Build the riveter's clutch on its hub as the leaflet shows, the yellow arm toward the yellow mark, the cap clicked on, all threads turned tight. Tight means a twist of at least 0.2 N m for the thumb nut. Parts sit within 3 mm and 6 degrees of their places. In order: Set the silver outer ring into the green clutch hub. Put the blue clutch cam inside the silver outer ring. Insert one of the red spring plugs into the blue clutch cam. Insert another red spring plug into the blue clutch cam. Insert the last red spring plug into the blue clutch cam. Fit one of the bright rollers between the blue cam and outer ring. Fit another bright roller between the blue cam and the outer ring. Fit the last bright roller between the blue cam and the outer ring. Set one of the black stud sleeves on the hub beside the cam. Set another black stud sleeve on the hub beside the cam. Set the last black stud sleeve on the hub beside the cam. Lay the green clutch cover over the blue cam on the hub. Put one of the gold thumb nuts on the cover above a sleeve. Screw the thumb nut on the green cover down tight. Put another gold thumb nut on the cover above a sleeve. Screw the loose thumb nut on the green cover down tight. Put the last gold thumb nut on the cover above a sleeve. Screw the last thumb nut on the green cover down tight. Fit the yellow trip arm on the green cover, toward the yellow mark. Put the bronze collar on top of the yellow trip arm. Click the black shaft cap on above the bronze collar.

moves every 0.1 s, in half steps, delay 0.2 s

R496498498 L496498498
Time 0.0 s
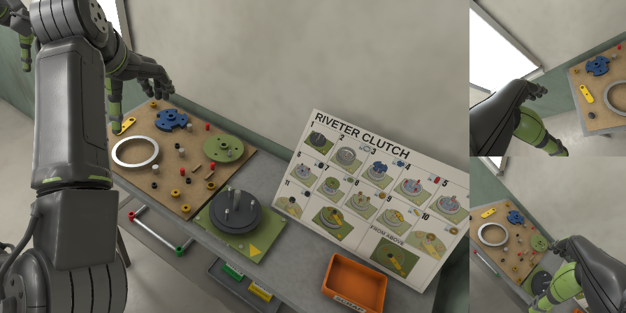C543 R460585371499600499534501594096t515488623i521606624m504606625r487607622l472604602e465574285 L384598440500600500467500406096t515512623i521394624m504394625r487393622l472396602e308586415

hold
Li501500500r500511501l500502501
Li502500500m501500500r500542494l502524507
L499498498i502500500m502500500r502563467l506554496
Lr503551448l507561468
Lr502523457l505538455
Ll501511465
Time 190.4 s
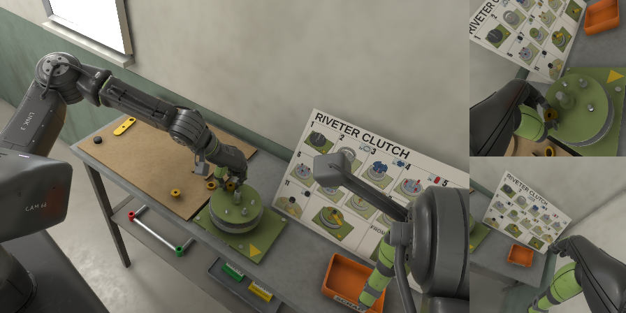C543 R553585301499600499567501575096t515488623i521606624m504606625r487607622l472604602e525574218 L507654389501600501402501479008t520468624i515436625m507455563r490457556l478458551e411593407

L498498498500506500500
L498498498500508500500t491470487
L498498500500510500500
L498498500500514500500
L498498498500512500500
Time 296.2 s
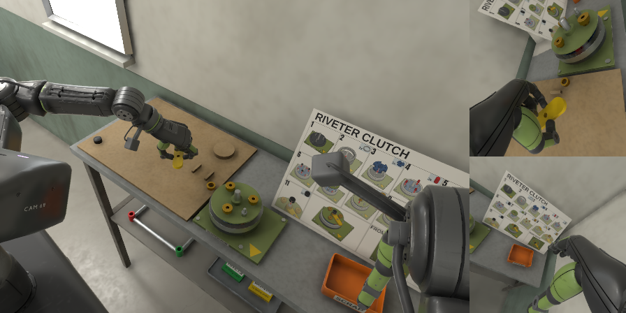C543 R553584301499600499567501575096t515488623i521606624m504606625r487607622l472604602e525574218 L475655408499599515401501490013t518473607i517435608m506455563r490458556l478459551e375610410

L572478432500482498500e597464506
L571478430498484498500e602460497
L571476430498484498500
L572478432500482500500
L572478432500482498500t499490495r500499500
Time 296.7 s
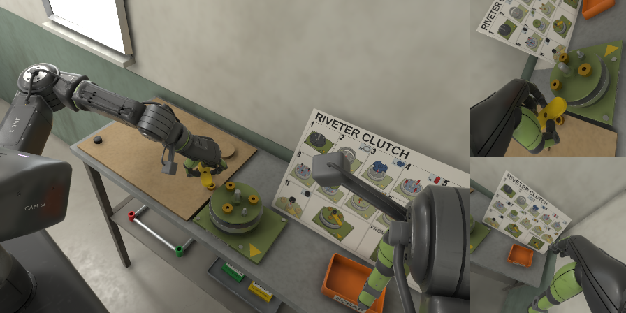C543 R553585301499600499567501575096t515488623i521606624m504606625r487607622l472604602e525574218 L494650390498599513403501476013t518473607i517435608m506455563r490458556l478459551e402601411

L570478432500484498500e601470465
L563478438500486498500e591470458
L556482443500488498500e579478459
L540494459500488498500e561488467
L523506475500490500500
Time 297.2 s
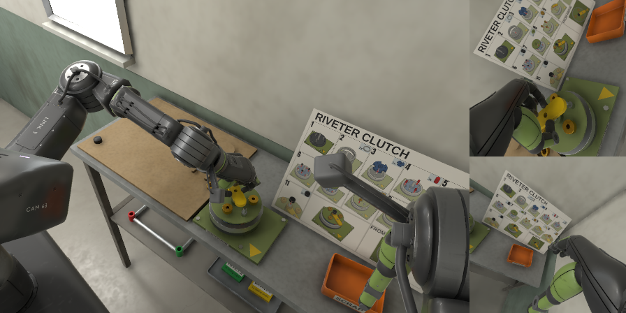C543 R553585300499600499567501575096t515488623i521606624m504606625r487607622l472604602e525574218 L513645373496599513408502462012t517473607i517435608m506455563r490457556l478459551e429594401

L510508490
L502504498500498498500
hold
L496498499
hold
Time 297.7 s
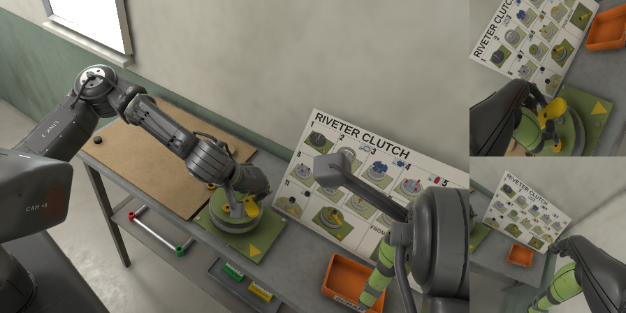C543 R553585301499600499567501575096t515488623i521606624m504606625r487607622l472604602e525574218 L517646369496599512410502457012t517473607i517435608m506455563r490457556l478459551e434594398

hold
hold
hold
L494496501
hold
L494498501
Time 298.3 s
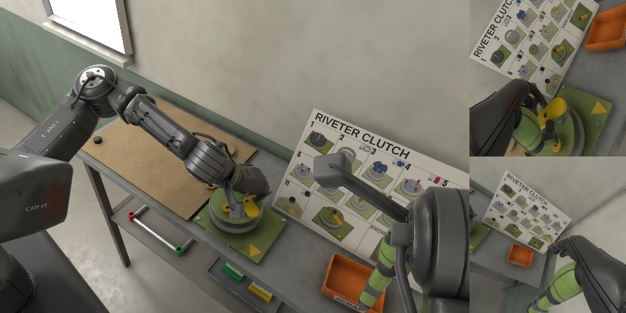C543 R553585300499600499567501575096t515488623i521606624m504606625r487607622l472604602e525574218 L516646369496599512410502457012t517473607i517435608m506455563r490457556l478459551e434594398

hold
hold
Lt499490495i503513493
L498498500500500502500
L498504500498502502500
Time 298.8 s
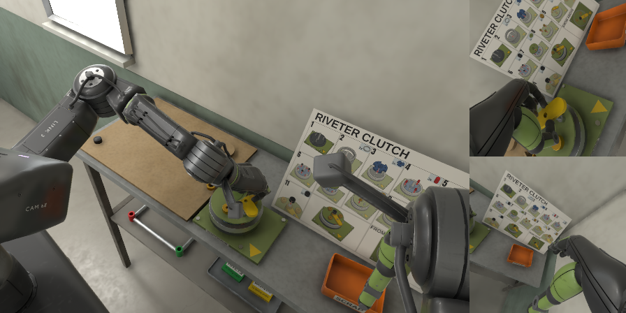C543 R553585300499600499567501575096t515488623i521606624m504606625r487607622l472604602e525574218 L516647369496599512410502457012t517473607i518435608m506455563r490457556l478459551e434594399

L496508501498502502500
L496510503
L498510500
L498506498
L498502498
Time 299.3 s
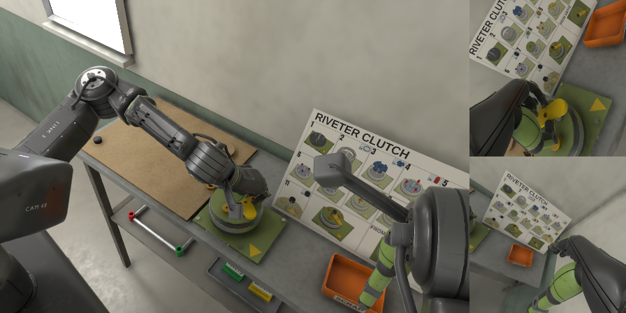C543 R553585301499600499567501575096t515488623i521606624m504606625r487607622l472604602e525574218 L516649370495599512409500458012t516472607i519435608m506455563r490457556l478459551e434595399

hold
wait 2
L496498501
L494498501
L496498499
hold
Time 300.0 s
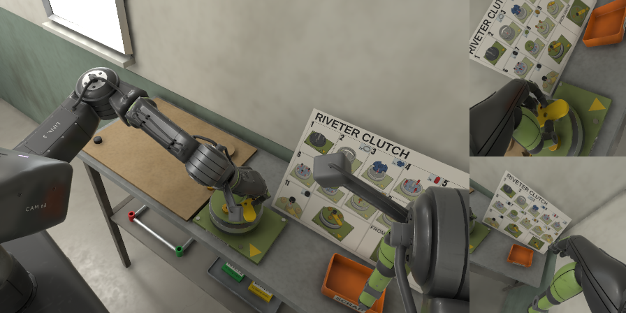C543 R553585300499600499567501575096t515488623i521606624m504606625r487607622l472604602e525574218 L516650370495599512409500458012t516472607i519435608m506455563r490457556l478459551e434596399

hold
L500498498
hold
L500496500
L498496502
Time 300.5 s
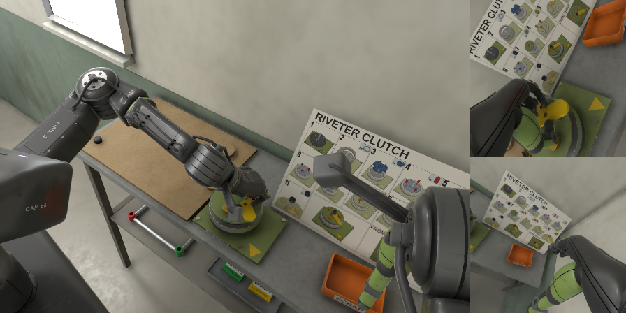C543 R553585300499600499567501575096t515488623i521606624m504606625r487607622l472604602e525574218 L516650369495599512409500458012t515472607i519435608m506455563r490457556l478459551e434596399

L499498504
L496498503t502491496
L495498503
L494496501
hold
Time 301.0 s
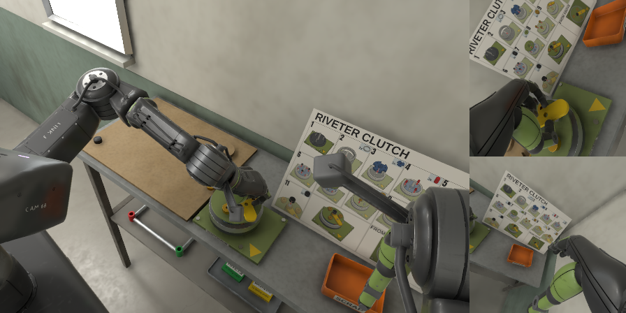C543 R553585300499600499567501575096t515488623i521606624m504606625r487607622l472604602e525574218 L516650370495599512409500458012t516473607i519435608m506455563r490457556l478459551e434596399

L498498498
L500498498
hold
hold
hold
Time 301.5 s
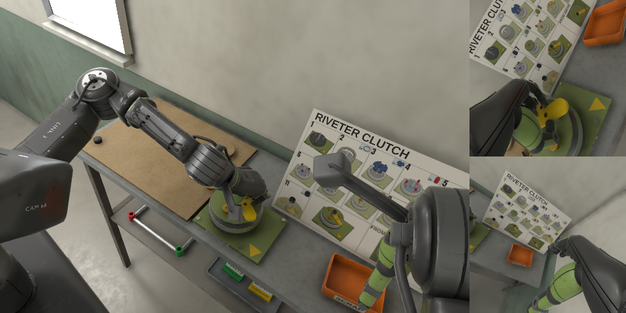C543 R553585301499600499567501575096t515488623i521606624m504606625r487607622l472604602e525574218 L516650370495599512409500458012t517473607i519435608m506455563r490457556l478459551e434596399

L498496498498500498500
L496494501495500497500
L496494501493500495500
L496494501493500495500
L496494501493500497500
L498496500493500497500
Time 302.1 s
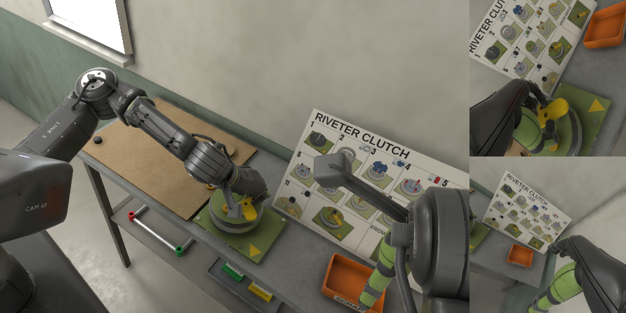C543 R553585301499600499567501575096t515488623i521606624m504606625r487607622l472604602e525574218 L516649370497600507409501458012t517473607i519435608m506455563r490457556l478459551e432597401

L498496500493500497500
L498494500493498497500
L496494501495498495500
L496496501495500495500
L498502500
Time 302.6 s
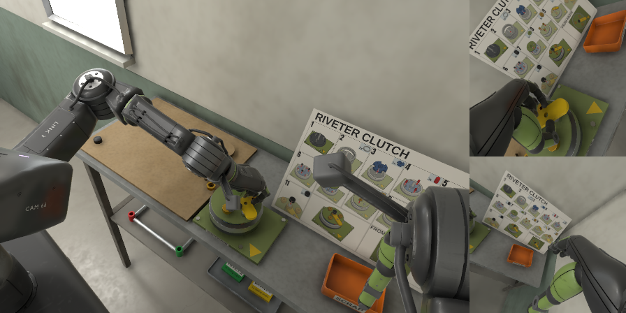C543 R553585301499600499567501575096t515488623i521606624m504606625r487607622l472604602e525574218 L516649370500600502410500457012t517473607i519435608m506455563r490457556l478459551e430599402

L498506498498500500500
L498508498
L498508500
L498508500
L496506499
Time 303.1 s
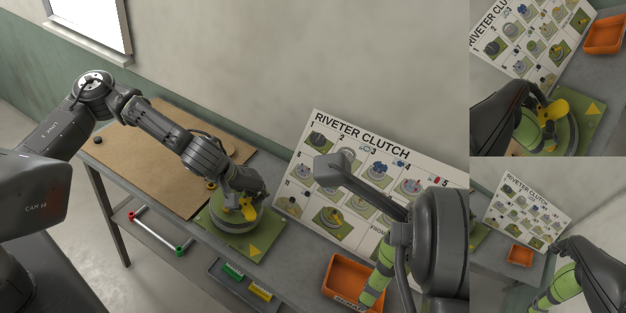C543 R553585300499600499567501575096t515488623i521606624m504606625r487607622l472604602e525574218 L516651370501600499410500457012t517473607i519436608m506455563r490457556l478459551e430600403

L496506499
L498506500
L498506500e502498498
L498506498
L496506499
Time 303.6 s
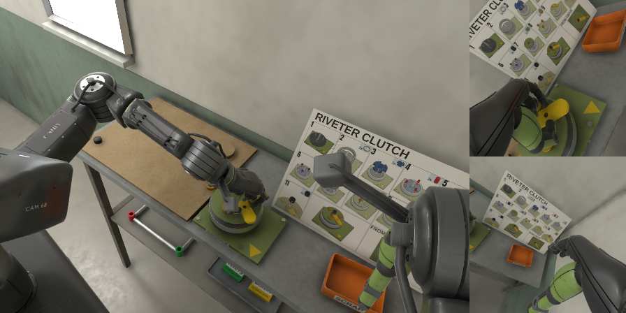C543 R553585301499600499567501575096t515488623i521606624m504606625r487607622l472604602e525574218 L516654370501600499410500457012t517473607i519436608m506455563r490457556l478459551e430601403

L498508498502500500500
L498508498
L498506498504500501500
hold
hold
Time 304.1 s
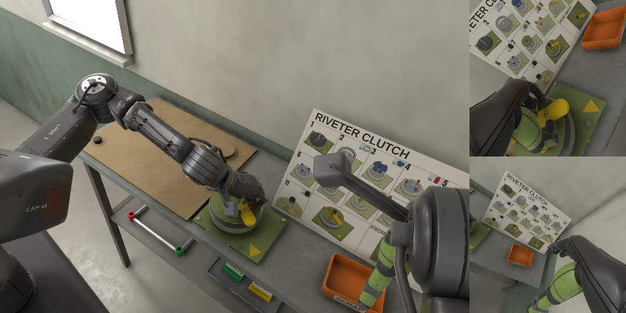C543 R553585301499600499567501575096t515488623i521606624m504606625r487607622l472604602e525574218 L516656370501600501410501457012t517473607i519435608m506455563r490457556l478459551e431602403

Lt500492497i500509495
L496500499500498500500t500497499i500503499
Lt500501500i500499500
Lt500504501i501497500
L498498500t500506501i500495500
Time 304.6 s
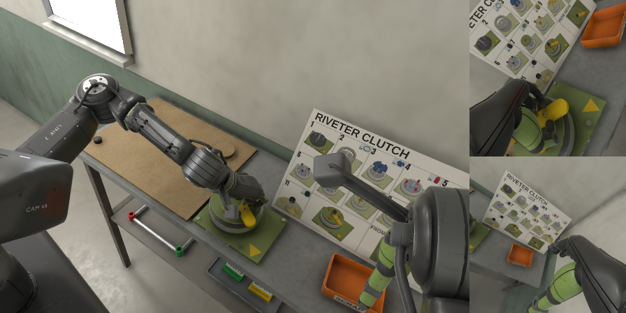C543 R553585300499600499567501575096t515488623i521606624m504606625r487607622l472604602e525574218 L516656369500600502410501456013t517473607i518435608m506455563r490457556l478459551e431602403

L498496500t500507500i499493500m500501505r500502503l500500503
L498484500500502500500t500503499m500502507r500503504l500501503
L496468503i499498500m500501509r500501505l501502506
L490452512t500499499m500500506r500501503l500501503
L483448524m500499504
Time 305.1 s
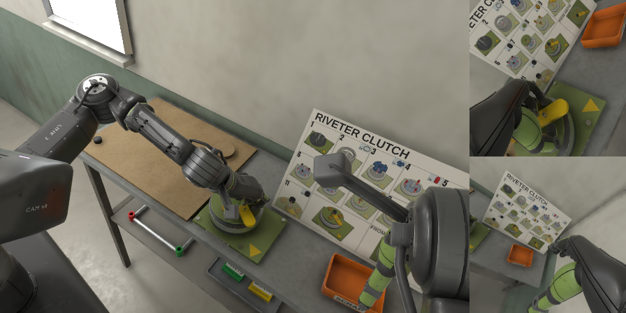C543 R553585300499600499567501575096t515488623i521606624m504606625r487607622l472604602e525574218 L516654370500600502410501457023t517480607i518427608m506457568r490459559l478459554e431600402

L467472548r500500502l500500502e453490518
L453502569498500500500r500500502e434508528
L447518577m500500501r500500502e427524532
L447520579r500500502l501500502e424526528
L449516576r500500502e427522521
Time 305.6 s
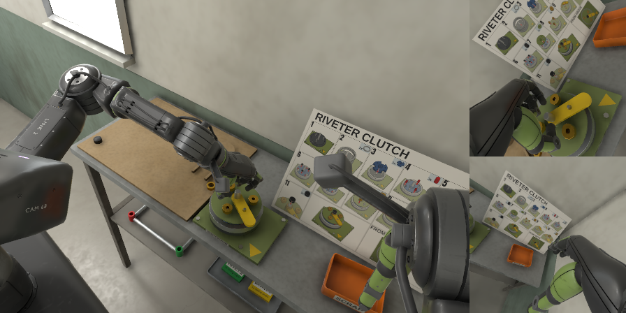C543 R553585301499600499567501575096t515488623i521606624m504606625r487607622l472604602e525574218 L507649384500600501410500457022t517479606i517428608m506456574r490460563l478460558e416601408

L450520574498500500500r500500502e430520515
L453534567e437526511
L459548558
L475554536
L489550515
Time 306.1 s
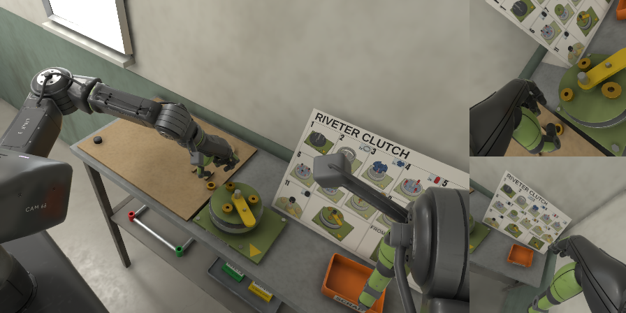C543 R553585300499600499567501575096t515488623i521606624m504606625r487607622l472604602e525574218 L495656402500600500410500457022t517479606i517428608m506456574r490460566l479460559e398608412

L496534503
L498518498
hold
hold
hold
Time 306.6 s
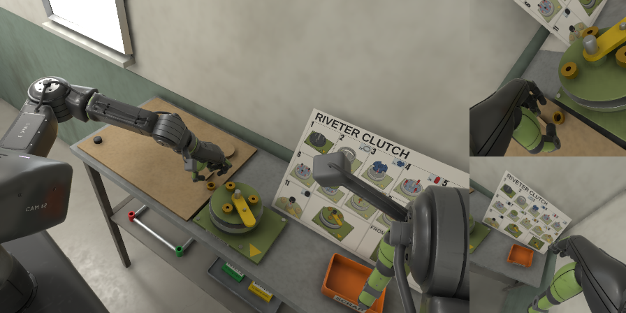C543 R553585301499600499567501575096t515488623i521606624m504606625r487607622l472604602e525574218 L493666405499600500410500457022t517479606i517428608m506456574r490460566l479460559e397612413

hold
L500498500
hold
L500498500
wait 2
L498506498
L498516498
L498528498
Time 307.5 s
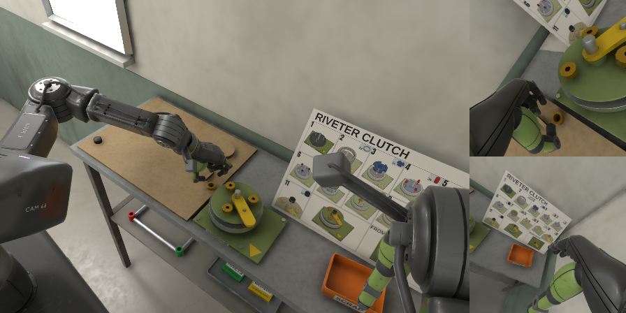C543 R553585301499600499567501575096t515488623i521606624m504606625r487607622l472604602e525574218 L493667405500600500410500457022t517479606i517428608m506456574r490460566l479460559e397613413

L496536499
L496534501
L498530500
L498520500
L498510498
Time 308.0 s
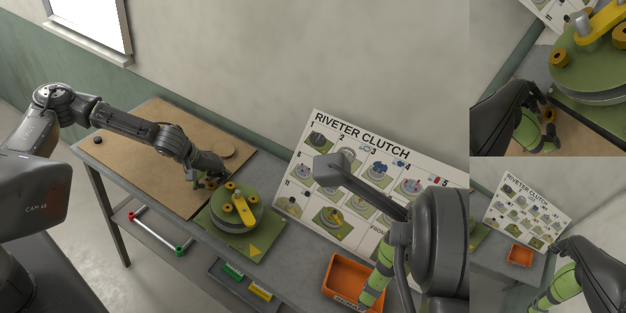C543 R553585301499600499567501575096t515488623i521606624m504606625r487607622l472604602e525574218 L493676405500600500410500457022t517479606i517428608m506456574r490460566l479460559e397617414

L498502498i499500500
hold
hold
L498500500t500495500i500505500
L498496502
hold
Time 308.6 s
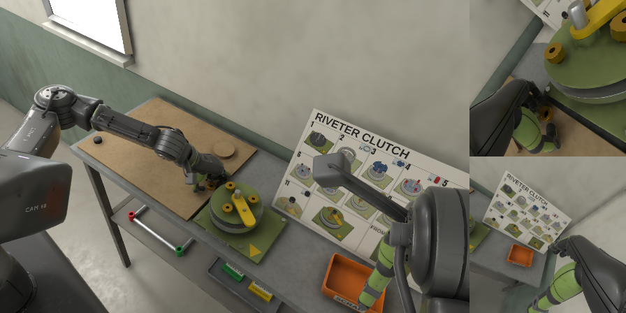C543 R553585300499600499567501575096t515488623i521606624m504606625r487607622l472604602e525574218 L493677405500600500410500457021t517478606i517429607m506456574r490460566l479460559e398618414

Lt500498500i500505500
hold
Lt501498500i501505500
Lt500501499i500501499
Lt500497498i500504498m500500498r500500498l500500499
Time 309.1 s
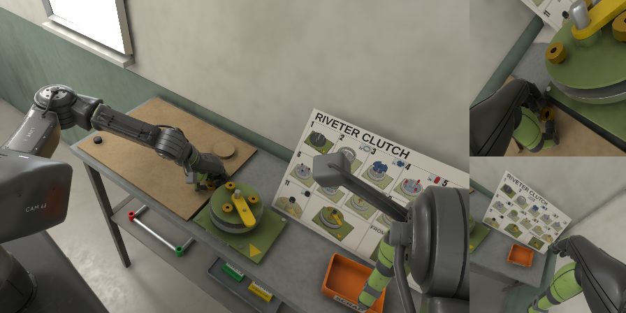C543 R553585301499600499567501575096t515488623i521606624m504606625r487607622l472604602e525574218 L493677405500600500410500457013t517474607i517435608m506456574r490460566l479460559e398618414

Lt500494498i501506497m500500497r500500497l500500497
L498496498t500493498i501507497m500500497
L498482498t501492498i502509497m500500497r500500497l501500497
L498466500t501492497m500500497r500500497e496476499
L498444500500502498500m500500497l501499498
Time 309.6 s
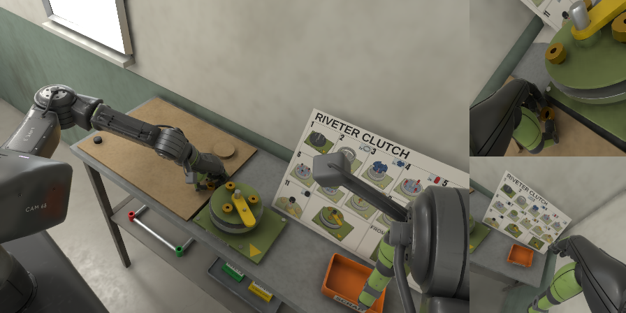C543 R553585301499600499567501575096t515488623i521606624m504606625r487607622l472604602e525574218 L493674405500600500410500457011t517472606i518436608m506456570r490460562l479460556e397617414

L503426495498504500500t501492497i501510496m500500497r500500497l500500498
L516422478498504500500i501510495m500500497l500500498
L530426459500506500500t500491496m500500497r500499497l500500498
L541438442500506500500m500500497l500499498
L547450433500506500500e562460485
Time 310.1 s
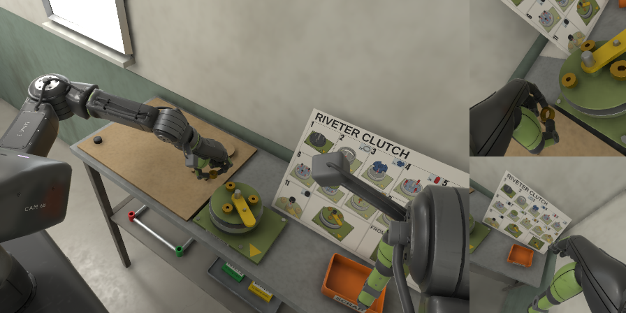C543 R553585301499600499567501575096t515488623i521606624m504606625r487607622l472604602e525574218 L497657400500600499408500460011t518472607i518436608m506456566r490460558l479460553e401608412

L548456429500508500500m500499498r499499499l500499499e566464482
L547460431500508500500e565472480
L536476448500506500500
L521492465500506500500r500499499l500499499
L509502484
